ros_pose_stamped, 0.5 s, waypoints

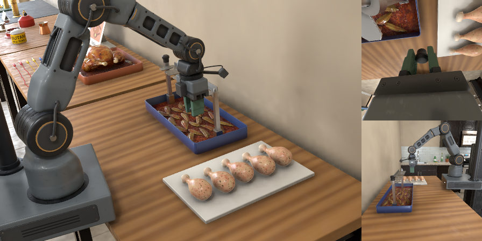R 492 121 163, 0 0 -100, 17 -98 0, 27. Base. Camera 91 -1060 734, 26 86 -44, 94 -33 -10
pose: {position: {x: 0.4921, y: 0.1206, z: 0.1633}, orientation: {x: 0.996, y: 0.087, z: 0.002, w: 0.002}}
gripper: {position: 0.0265}
base: {forward: 0.0000, left: 0.0000, turn_left: 0.000}

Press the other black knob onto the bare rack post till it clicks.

pose: {position: {x: 0.5495, y: 0.1481, z: 0.2333}, orientation: {x: 0.968, y: 0.252, z: 0.002, w: 0.002}}
gripper: {position: 0.0000}
base: {forward: 0.0002, left: 0.0000, turn_left: 0.000}
